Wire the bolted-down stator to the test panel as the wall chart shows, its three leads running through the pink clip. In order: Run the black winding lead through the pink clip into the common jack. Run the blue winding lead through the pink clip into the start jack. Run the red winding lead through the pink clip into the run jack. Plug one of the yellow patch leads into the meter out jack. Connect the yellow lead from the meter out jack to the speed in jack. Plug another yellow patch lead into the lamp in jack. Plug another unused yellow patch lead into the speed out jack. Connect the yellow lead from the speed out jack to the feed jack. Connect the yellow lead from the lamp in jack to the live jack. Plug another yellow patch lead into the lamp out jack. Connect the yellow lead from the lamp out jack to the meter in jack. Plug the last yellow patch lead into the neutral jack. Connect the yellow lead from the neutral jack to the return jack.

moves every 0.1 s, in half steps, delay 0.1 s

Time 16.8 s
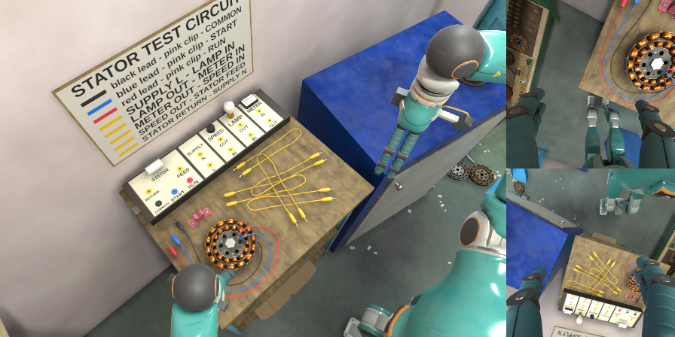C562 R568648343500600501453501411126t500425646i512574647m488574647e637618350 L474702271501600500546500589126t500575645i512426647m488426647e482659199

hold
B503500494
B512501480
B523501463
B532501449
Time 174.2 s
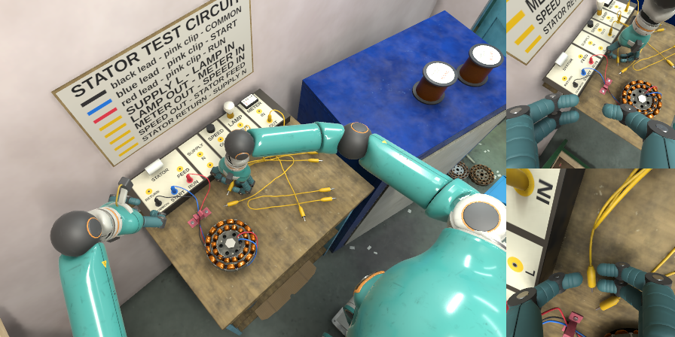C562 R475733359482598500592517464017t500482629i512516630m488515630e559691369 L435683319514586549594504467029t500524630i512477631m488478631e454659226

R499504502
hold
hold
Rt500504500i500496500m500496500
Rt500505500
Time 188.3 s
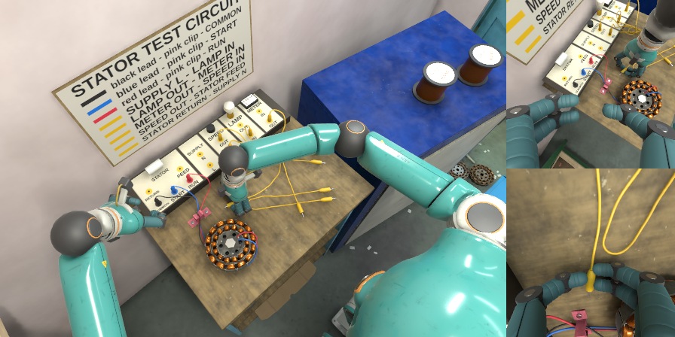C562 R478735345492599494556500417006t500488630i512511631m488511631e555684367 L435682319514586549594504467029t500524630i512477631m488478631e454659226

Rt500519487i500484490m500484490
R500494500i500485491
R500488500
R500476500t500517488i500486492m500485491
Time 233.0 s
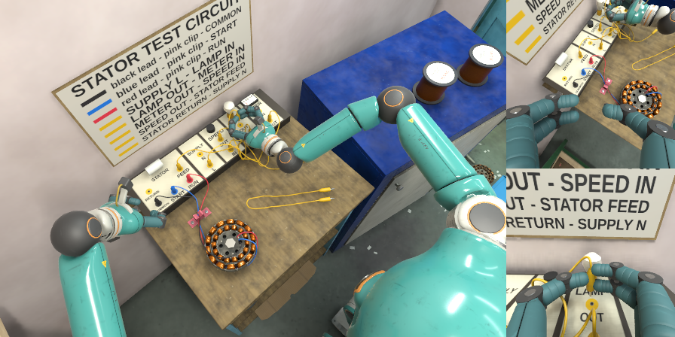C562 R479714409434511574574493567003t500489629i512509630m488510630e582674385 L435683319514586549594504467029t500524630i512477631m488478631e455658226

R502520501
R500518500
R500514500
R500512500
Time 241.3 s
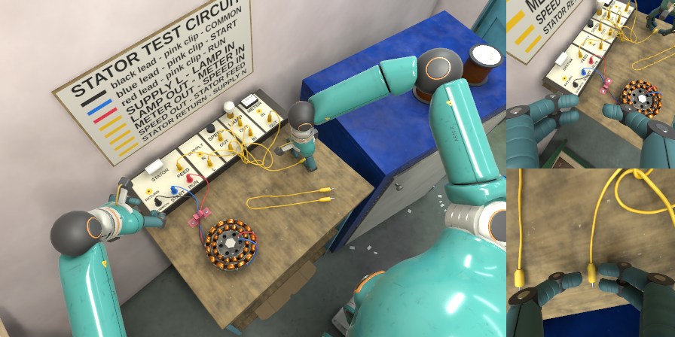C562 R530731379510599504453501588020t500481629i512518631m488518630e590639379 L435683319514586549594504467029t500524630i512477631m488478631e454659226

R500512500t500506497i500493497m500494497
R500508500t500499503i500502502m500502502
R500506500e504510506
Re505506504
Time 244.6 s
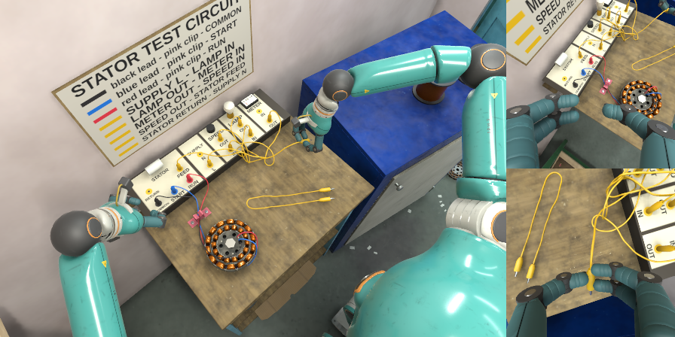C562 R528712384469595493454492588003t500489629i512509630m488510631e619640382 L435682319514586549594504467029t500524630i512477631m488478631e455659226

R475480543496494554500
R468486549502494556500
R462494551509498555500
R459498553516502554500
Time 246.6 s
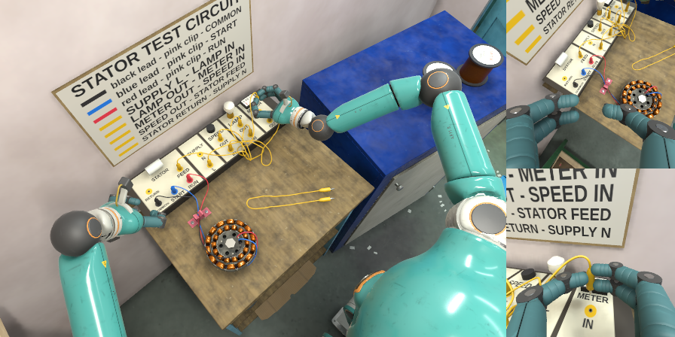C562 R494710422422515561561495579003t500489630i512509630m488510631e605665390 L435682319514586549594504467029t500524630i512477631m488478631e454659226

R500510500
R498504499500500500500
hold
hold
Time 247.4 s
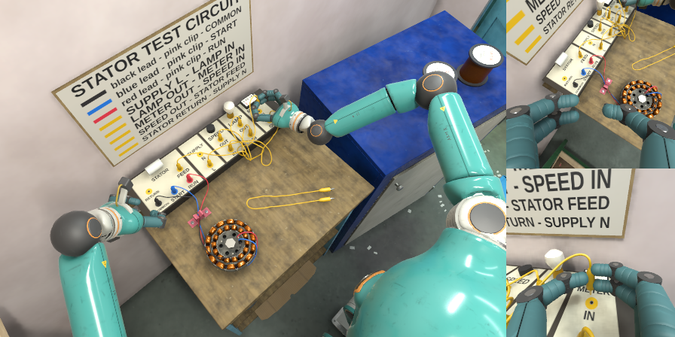C562 R495714422422515561562496579003t500489630i512509630m488510631e604667390 L435683319514586549594504467029t500524630i512477631m488478631e454659226

R501520498
R500518500
R500512500
R500510500500500500500
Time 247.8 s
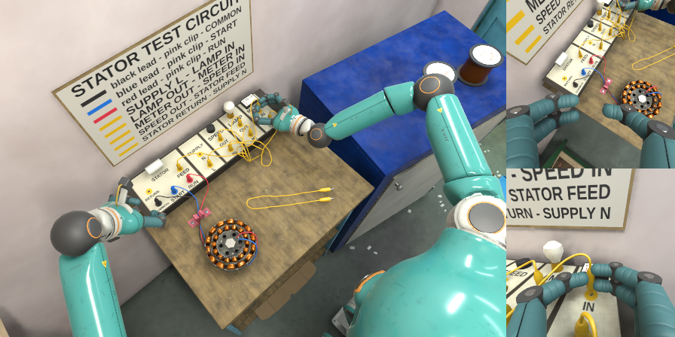C562 R495718422423515561562496579003t500489630i512509630m488510631e604669390 L435683319514586549594504467029t500524630i512477631m488478631e454659226

R500508500
hold
hold
R502510501
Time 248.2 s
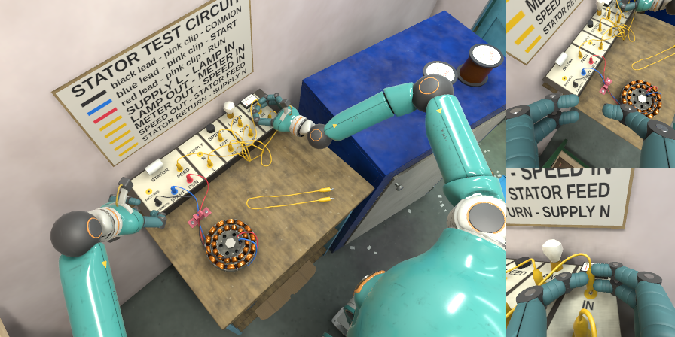C562 R495718422423515561562496579003t500489630i512509631m488510631e604670390 L435682319514586549594504467029t500524630i512477631m488478631e454659226

R503516499
R503522499
R503524499
R503530499
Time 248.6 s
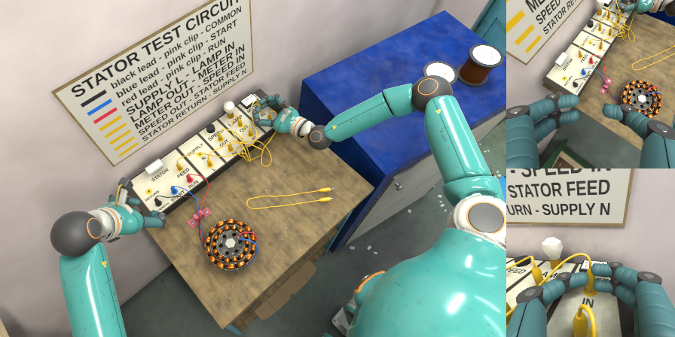C562 R495720422422514562562496579003t500489630i512509630m488510631e603671390 L435682319514586549594504467029t500524630i512477631m488478631e454659226

R503536499
R502534501
hold
R502518501
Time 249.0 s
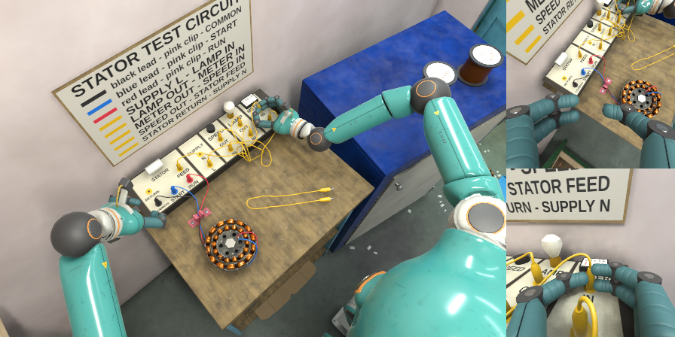C562 R495721422422513562562496579003t500489630i512509630m488510631e603672390 L435682319514586549594504467029t500524630i512477631m488478631e454659226

R502508501
R502502501
R502498501
hold
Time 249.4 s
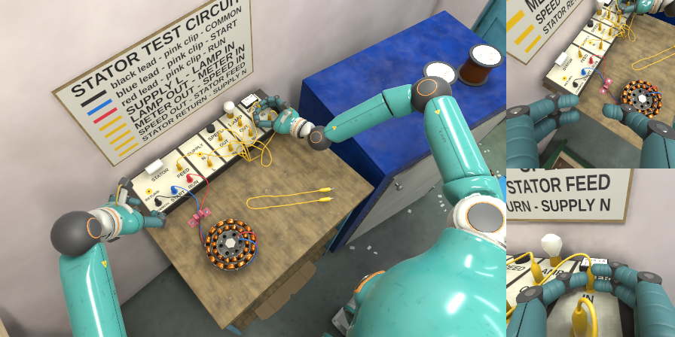C562 R495721422422515561561496579003t500489630i512508630m488510631e603672390 L435683319514586549594504467029t500524630i512477631m488478631e454659226

R502502501
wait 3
Rt500517487i500487492m500485491
R500504500t500506495i500497496m500496496
Rt500493499i500510499m500508499
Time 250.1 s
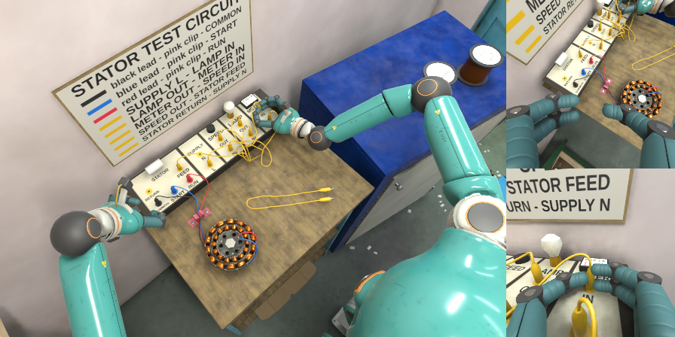C562 R495721422422515561562496579003t500489630i512508630m488510631e603672390 L435682319514586549594504467029t500524630i512477631m488478631e454659226

Rt500487501i500514500m500513500
R502500501t500486502i500515501m500514501
R500494500t500491501i500508501m500508501
R503486495t500497499
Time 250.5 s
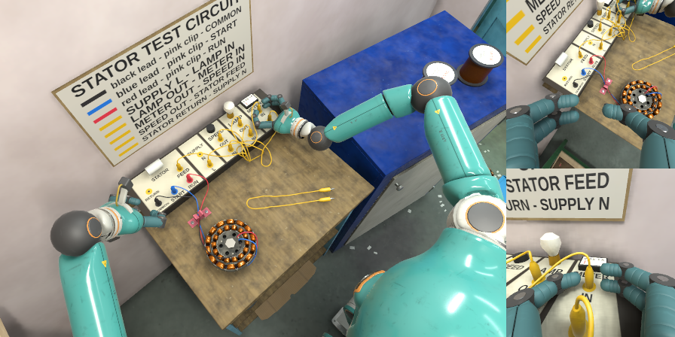C562 R496721422423515562562496579028t500477631i512522630m488522631e604672390 L435683319514586549594504467029t500524630i512477631m488478631e454659226

R508480493t500501499
R517470488
R525462481t500501500e525468499
R530456474498496499500
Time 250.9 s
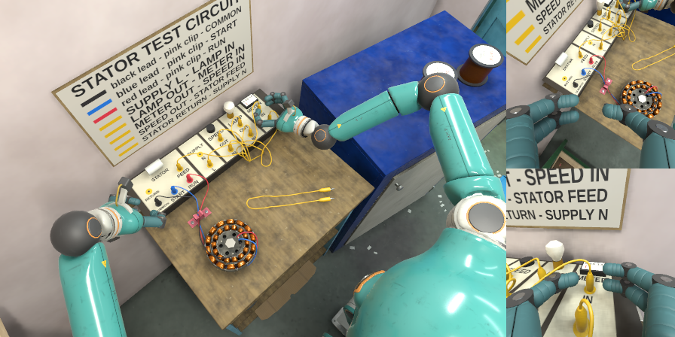C562 R499715419423515561562496579029t500476629i512523630m488523631e608667390 L435683319514586549594504467029t500524630i512477631m488478631e454659226

R533454472494488499500
R533462473484478497500
R531472473476468495500
R530478465471460491500
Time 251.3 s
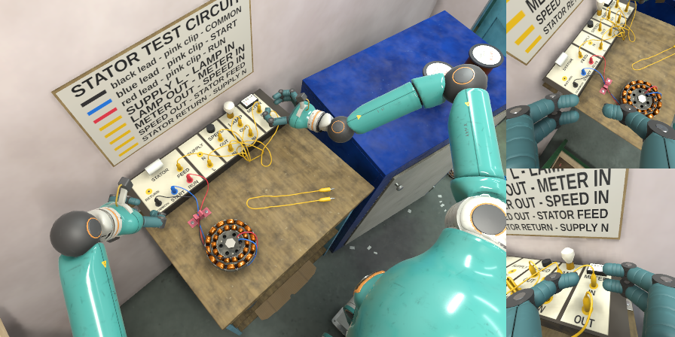C562 R506707413415523547549503587029t500476629i512523630m488523631e623660388 L435682319514586549594504467029t500524630i512477631m488478631e454659226

R531484459471456486500
R532490456472460484500
R531492455476466484500
R529492454478468485500
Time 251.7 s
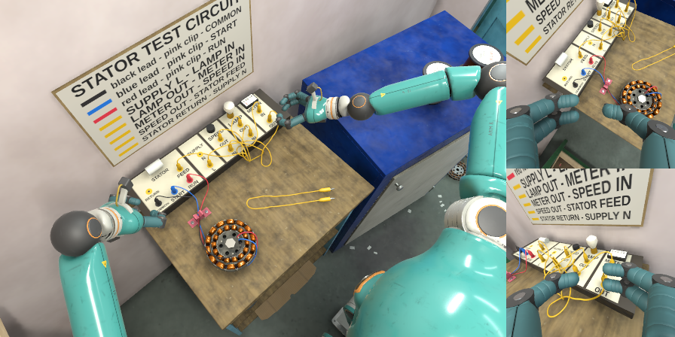C562 R512705404409537518526516595029t500476629i512523630m488523631e633655385 L435682319514586549594504467029t500524630i512477631m488478631e454659226

R528494456481470484500
R528496456484474481500e501454483
R529496454485476480500e504470487
R534498448485474475500e508478488
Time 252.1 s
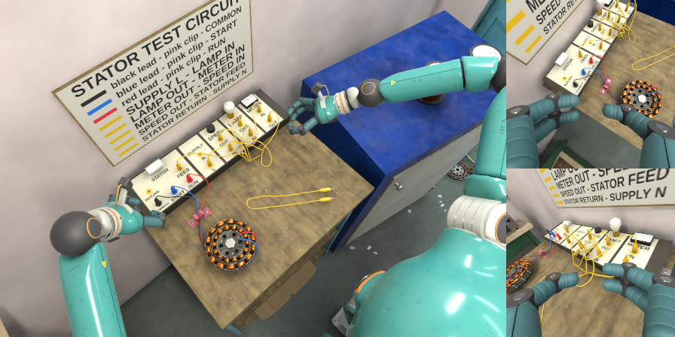C562 R519704393413549494508527596029t500476629i512523630m488523631e635645381 L435682319514586549594504467029t500524630i512477631m488478631e454659226

R537498440486472469500e504484491
R540496435492470461500e499482493
R541500429497468456500e487480494
R539502428501470452500e475478497 Le501494498
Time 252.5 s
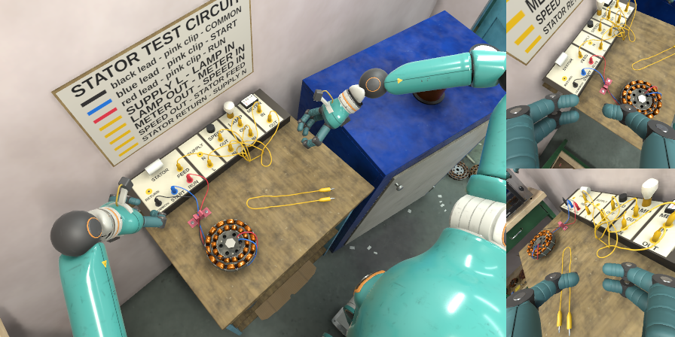C562 R528704380432568473497534594029t500476629i512523630m488523631e637641379 L435682319514586549594504467029t500524630i512477631m488478631e454659226

R538504430506470450500e464480501
R536510433513472451500e454478503
R536520435514472451500e440480505
R529534443516476452500e427484505
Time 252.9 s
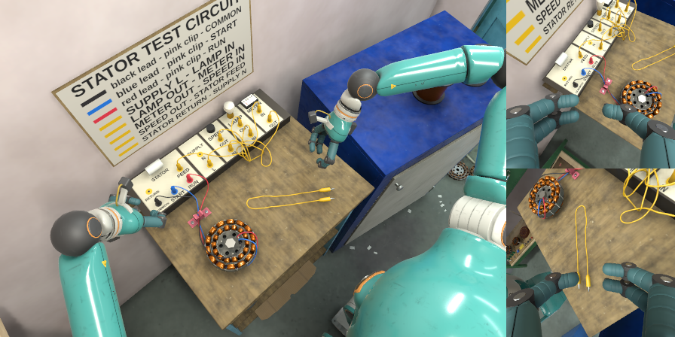C562 R537706365468589468489530595029t500476629i512523630m488523631e630636379 L435682319514586549594504467029t500524630i512477631m488478631e455658226

R523552451516480452500e413490505
R518564462516486457500e410504508
R512568475511492468500e423520512
R507558486507498481500e450524512
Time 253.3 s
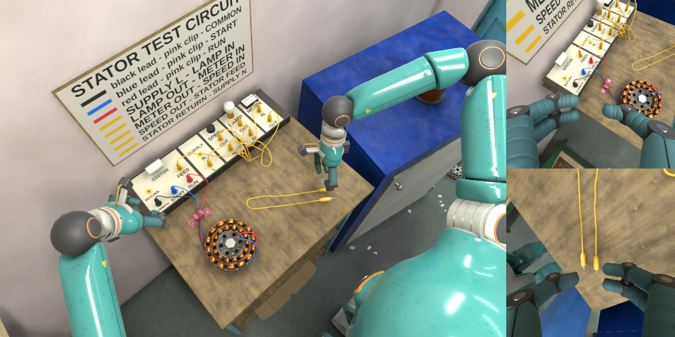C562 R543720355505597478486522596029t500476629i512523630m488523631e609636381 L435682319514586549594504467029t500524630i512477631m488478631e455658226

R503540495504500491500
R501520498
R500508500
R500502500
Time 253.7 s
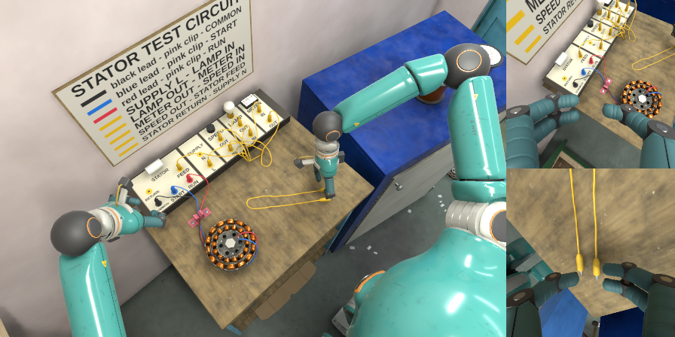C562 R543726354509598480487521597029t500476629i512523630m488523631e605638381 L435683319514586549594504467029t500524630i512477631m488478631e455658226

hold
hold
R502508501t500505500i500495500m500495500
R501520503
R501528503i500495500m500495500
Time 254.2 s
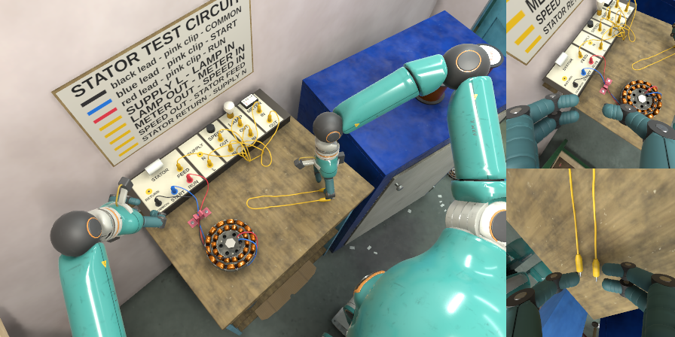C562 R544728355509598480487521597023t500480629i512520630m488520631e604639382 L435682319514586549594504467029t500524630i512477631m488478631e455658226

R501528503t500500499i500499499m500499499
R502524501t500506496i500494497m500494497
R502518501t500499499i500499499m500498499
R500514500t500506497i500494498m500493498
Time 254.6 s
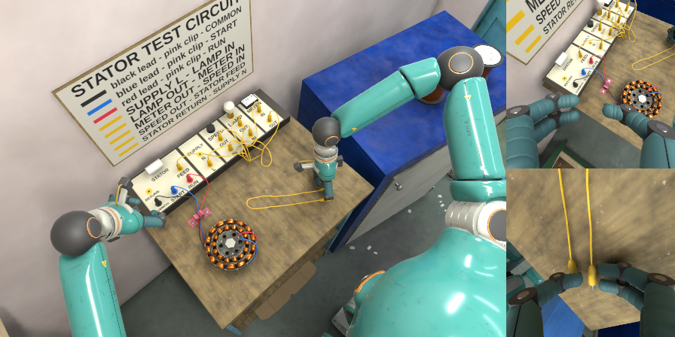C562 R544733355509598480487521597015t500484627i512516629m488515629e603642383 L435683319514586549594504467029t500524630i512477631m488478631e455658226

R500510500t500497502i500502501m500502501
Rt500504500i500497500m500497500
Rt500498503i500503502m500504502
R500500500
Rm500503501
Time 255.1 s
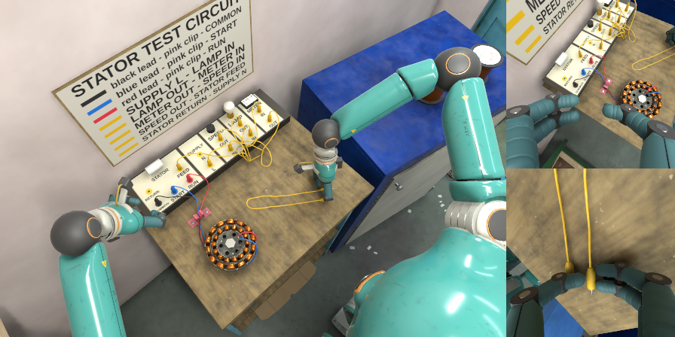C562 R544734355509598480487521597012t500485628i512515629m488514629e603642383 L435683319514586549594504467029t500524630i512477631m488478631e455658226

Rt500504500i500497501m500496500
Rt500506500i500496501m500495500
hold
Rt500504500i500495500m500495500
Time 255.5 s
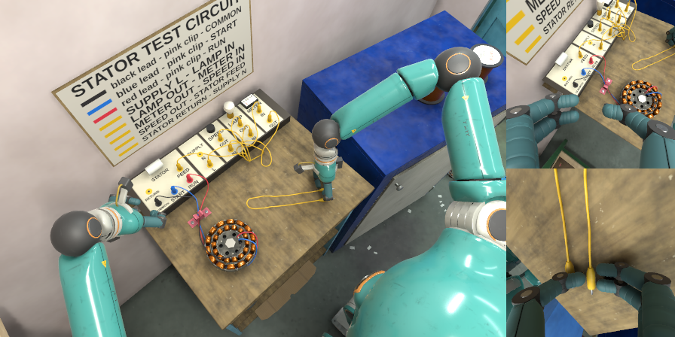C562 R544734355509598480487521597011t500486629i512514630m488514630e603642383 L435683319514586549594504467029t500524630i512477631m488478631e455658226

Rt500503500i500495500m500495500
Rt500498500i500495500m500499500
Rt500500499i500500499
Rt500507495i500495496m500494496
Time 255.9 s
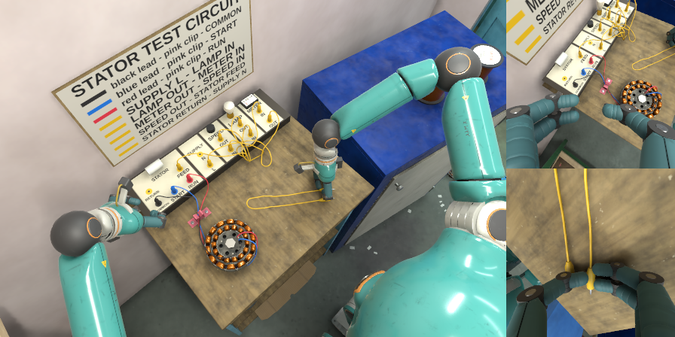C562 R544734355509598480487521597005t500488630i512510631m488511631e603642383 L435683319514586549594504467029t500524630i512477631m488478631e455658226

Rt500515490i500490493m500488493
Rt500516489i500488493m500487492
Rt500517488i500487492m500486491
R500496500
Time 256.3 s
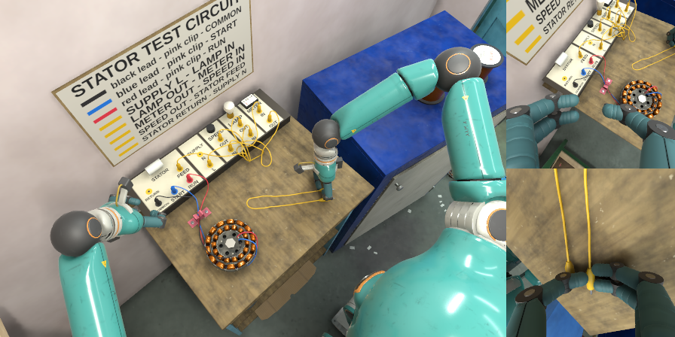C562 R544734355509598480487521597004t500488629i512509630m488511631e603642383 L435683319514586549594504467029t500524630i512477631m488478631e455658226

R500488500
R500476500
R500466500
R500466500
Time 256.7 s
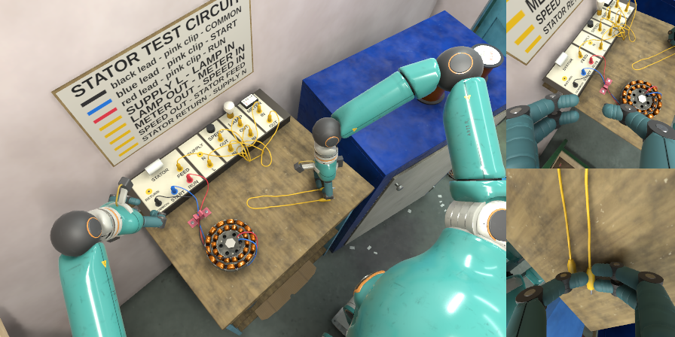C562 R544731355509598480487521597004t500489630i512509630m488511631e604641383 L435683319514586549594504467029t500524630i512477631m488478631e455658226

R498472499e505486494
hold
R500496500
hold
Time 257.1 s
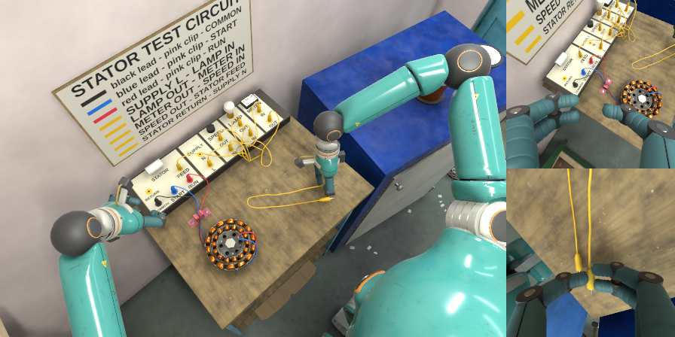C562 R544726355509598480487521597004t500489630i512509630m488511631e605639382 L435683319514586549594504467029t500524630i512477631m488478631e455658226

hold
R499492502497504505500
R499482502495508515500
R496470503491512529500
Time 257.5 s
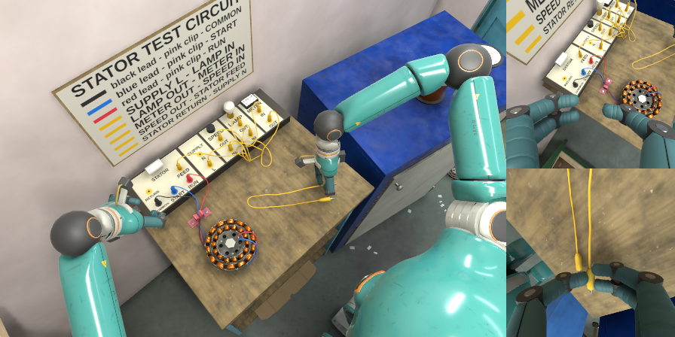C562 R544725355507598479488521597004t500489630i512509630m488511631e607639382 L435683319514586549594504467029t500524630i512477631m488478631e455658226

R494460504488516539500
R490456506486520544500
R483456507483522545500
R476462508480522546500t500517487i500486491m500484491
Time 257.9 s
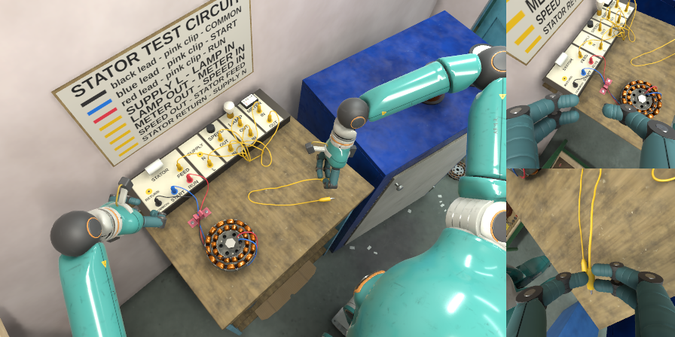C562 R542717356478594472492527596004t500489630i512509630m488511631e626642382 L435682319514586549594504467029t500524630i512477631m488478631e455658226

R469466509479522548500
R461472512479522548500t500518486m500484490
R453476515481522549500t500518486i500485490m500484490
R440480518484522548500
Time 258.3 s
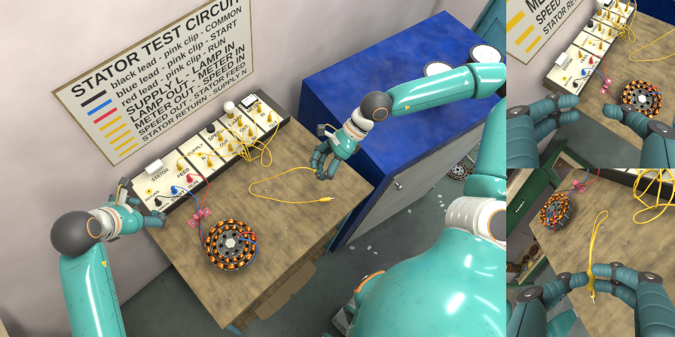C562 R534709358443575466496539592003t500489629i512509631m488510630e640649381 L435682319514586549594504467029t500524630i512477631m488478631e455658226

R429484519488522548500
R419490521493524543500
R410496521496526540500
R401500521502526537500e422524529
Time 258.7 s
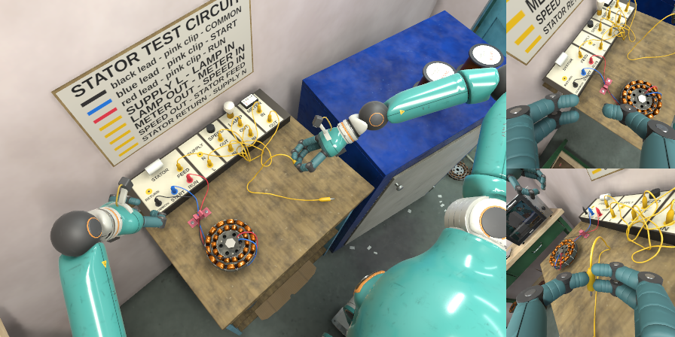C562 R519705362417547472496546589003t500490629i512509631m488510630e638653383 L435682319514586549594504467029t500524630i512477631m488478631e455658226

R395502521506528529500e401518526
R391502519510528525500e385508518
R390504521512528521500
R389502518516530519500
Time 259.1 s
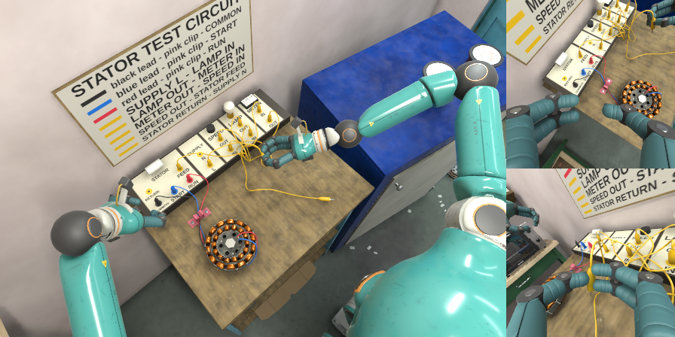C562 R496704367404527491503543590003t500490629i512509631m488510630e618657388 L435683319514586549594504467029t500524630i512477631m488478631e455658226

R389504518519532516500
R391504519522534510500
R395506521523536507500
R402506524528540502500
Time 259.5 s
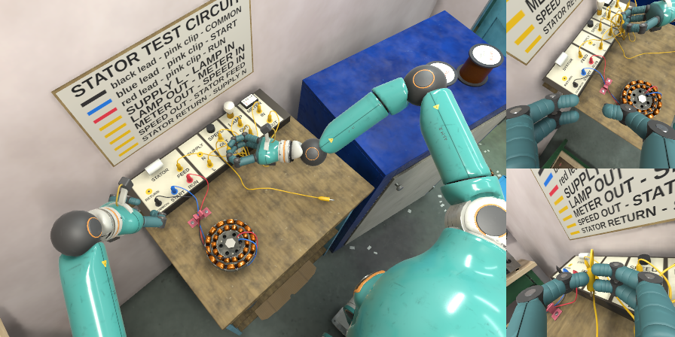C562 R472704372402515516520532592003t500490629i512509631m488510630e590659386 L435683319514586549594504467029t500524630i512477631m488478631e455658226

R410508526530542497500
R429510524528542489500
R448512520525540485500
R470520512519530484500
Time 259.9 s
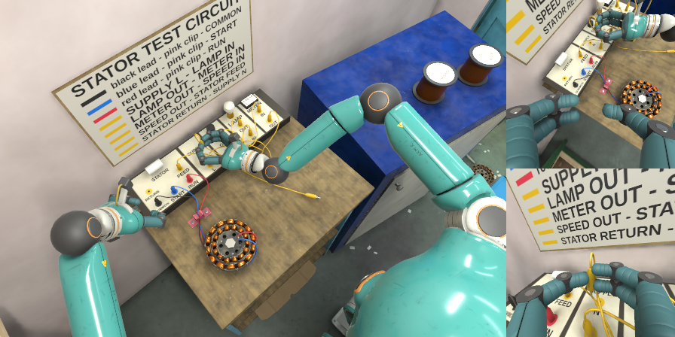C562 R454706379412510547548513587003t500489629i512509631m488510630e565661374 L435683319514586549594504467029t500524630i512477631m488478631e455658226

R483526507511518485500
R492524503506510492500
R498520499
R499512497
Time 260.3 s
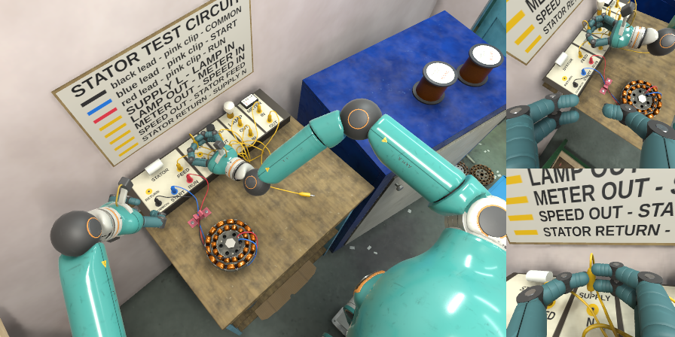C562 R450711382422512561562500579003t500489629i512509631m488510630e555663366 L435683319514586549594504467029t500524630i512477631m488478631e455658226

R500504500
hold
hold
R500508500503500499500
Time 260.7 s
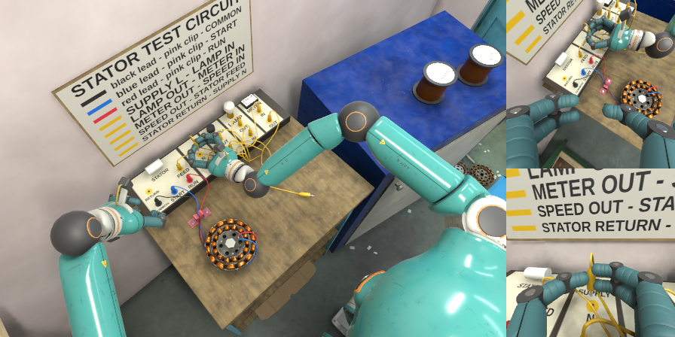C562 R450712382422512561562500579003t500489629i512509631m488510631e555664366 L435683319514586549594504467029t500524630i512477631m488478631e455658226

R500514500504500500500
R501520498504500500500
R501520498504498500500
R500520500504498500500
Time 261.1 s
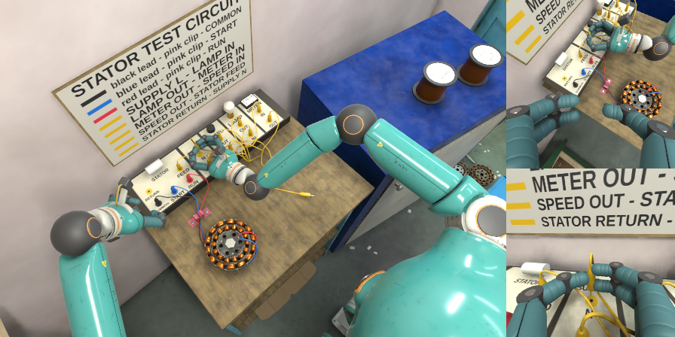C562 R450716382422511562562497579003t500489629i512509631m488510631e554666365 L435683319514586549594504467029t500524630i512477631m488478631e455658226

R500518500
R500514500
R500512500
hold
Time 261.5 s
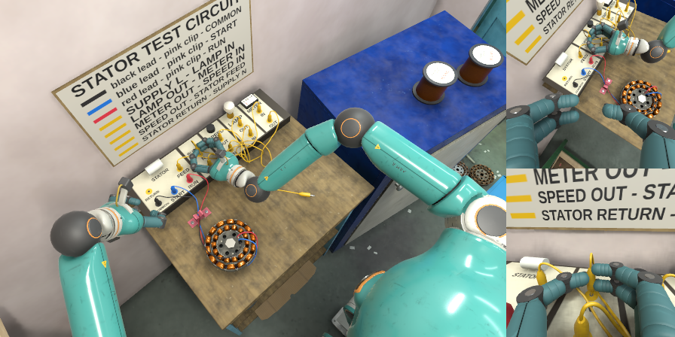C562 R450718382422509561561496579003t500489629i512509631m488510631e553669365 L435682319514586549594504467029t500524630i512477631m488478631e455658226

hold
R502512501
R503518499
R503526499
R503530499
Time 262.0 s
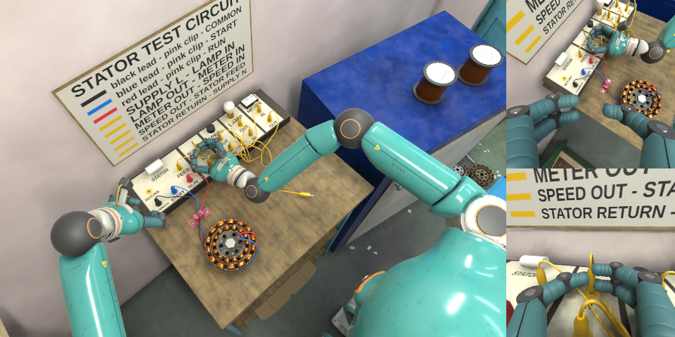C562 R450719382422509562561496579003t500489629i512509631m488510631e553670365 L435683319514586549594504467029t500524630i512477631m488478631e455658226

R503538499
R503542499497500496500
R503540499
hold
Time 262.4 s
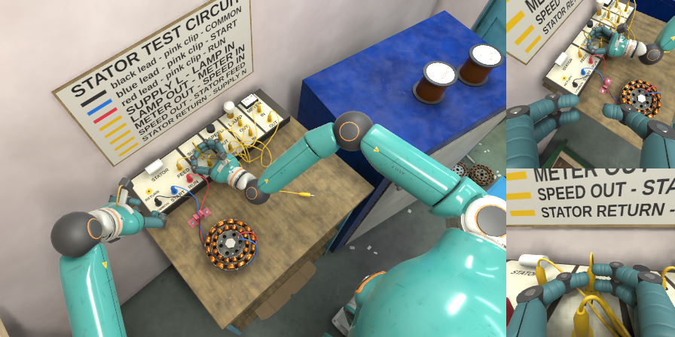C562 R450721382422508562562497579003t500490629i512509631m488510631e553672364 L435682319514586549594504467029t500524630i512477631m488478631e455658226

R502522501
R502510501e498494499
R502504501e497486496
R502498501e500492500
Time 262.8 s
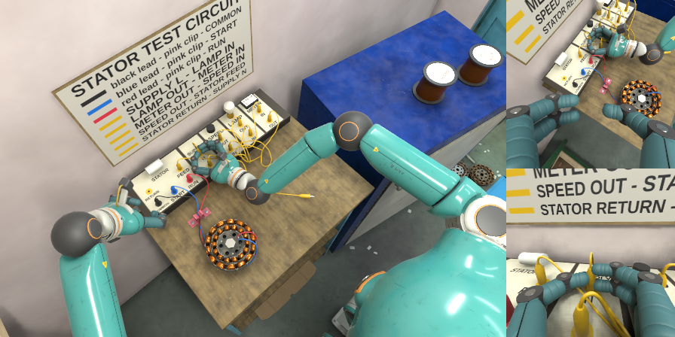C562 R450721382422509562562497579003t500490629i512509631m488510631e553671364 L435683319514586549594504467029t500524630i512477631m488478631e455658226

hold
R500502500
hold
hold
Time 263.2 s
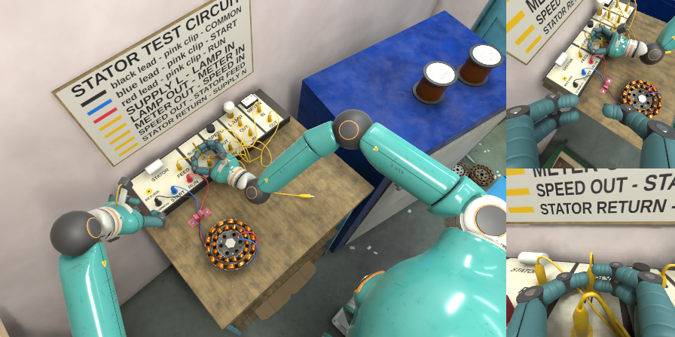C562 R450721382422510562562496579003t500490629i512509631m488510631e553670364 L435682319514586549594504467029t500524630i512477631m488478631e455658226

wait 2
Rt500519486i500484490m500483490
R502504501t500512491i500491493m500490493
Rt500499498i500503498m500502498
Rt500488500i500512499m500511499
R500502500t500486501i500514500m500513500
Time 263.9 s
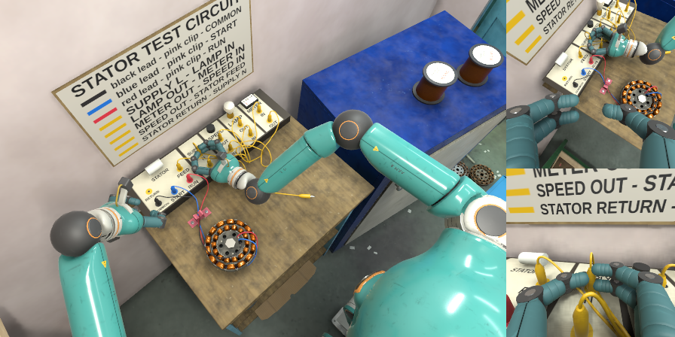C562 R450721382422510562562496579004t500489629i512510630m488511630e553670364 L435682319514586549594504467029t500524630i512477631m488478631e455658226

R500498500t500487501m500513501
R500488500t500494501i500505501m500510501
R503476499t500499500m500507501
R508460493m500501500 L504502502497494496500
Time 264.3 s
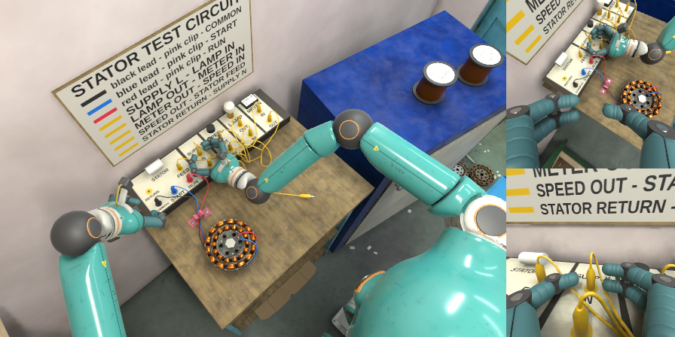C562 R450720382422510562562496579030t500476629i512523630m488524630e553670365 L435683319514586549594504467029t500524630i512477631m488478631e455658226

R518452486498500499500m500498500 L508506502495486493500
R535452473493500492500m500496500 L519508507490474489500
R555456460488502483500 L532510511486464482500
R567462448480502473500 L555510520484460479500
